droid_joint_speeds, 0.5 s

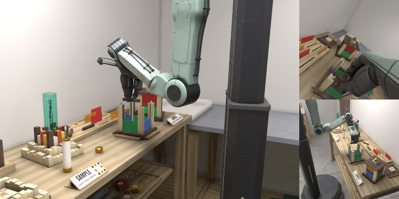R joints 29 -3 122 -39 -104 61, 354 -293 165, -1 -3 -100, -26 -97 4, 8, tips 20 42 149, 30 69 150, 8 69 149, -13 51 68. Torso joints 834. Base. Camera -4 1083 467, 19 -96 -21, -98 -19 1

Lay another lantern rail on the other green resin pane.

[0.00, -0.02, -0.04, 0.01, 0.04, 0.05, 1.00, 0.000, -0.002, 0.000, -0.001, -0.002, -0.002, 0.000, 0.000, 0.000, 0.000, 0.000, 0.000, 0.000, 0.000, 0.000, 0.000]
